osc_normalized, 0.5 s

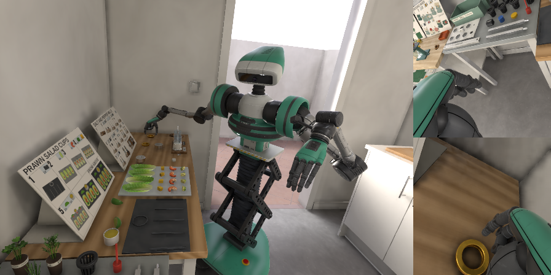R 129 -823 823, 13 12 -98, 69 -73 1, 45, tips 15 5 124, 15 88 126, 7 43 74, -10 40 66, -21 39 59. L 371 386 1064, 0 0 -100, -100 0 0, 96, tips 15 12 123, 21 -106 124, 4 -106 125, -13 -107 122, -28 -104 102. Base. Camera 1052 570 1397, -71 -62 -33, -68 73 10

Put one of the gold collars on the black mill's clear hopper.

[0.010, 0.005, -0.098, 0.003, 0.012, 0.000, 0.05, 0.000, 0.000, 0.000, 0.000, 0.000, 0.000, 0.000, 0.000, 0.000, 0.000, 0.000, 0.000, 0.000, 0.000, 0.000, 0.000, 0.000, 0.000, 0.000, 0.000, 0.000, -1.00, 0.000, 0.000, 0.000, 0.000, 0.000, 0.000, 0.000, 0.000, 0.000, 0.000, 0.000, 0.000, 0.000, 0.000, 0.000, 0.000, 0.000, 0.000]
